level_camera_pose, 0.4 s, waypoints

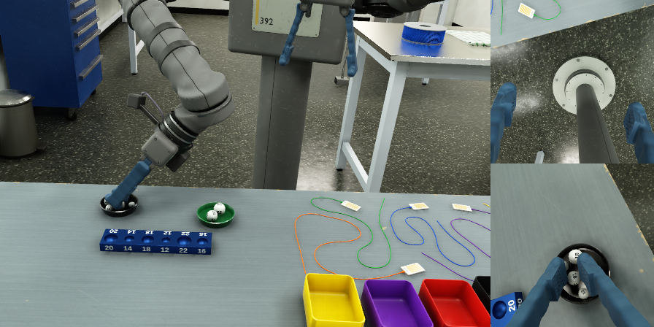R -207 453 702, -63 77 -7, 13 20 97, 13. L 160 235 889, 0 100 0, -93 0 37, 124. Camera 480, 3 47 88, 100 -6 0
R448613425437577493513520597013 L540559472500600500407500537124

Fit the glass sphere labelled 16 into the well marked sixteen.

R450606424437577490508519598010
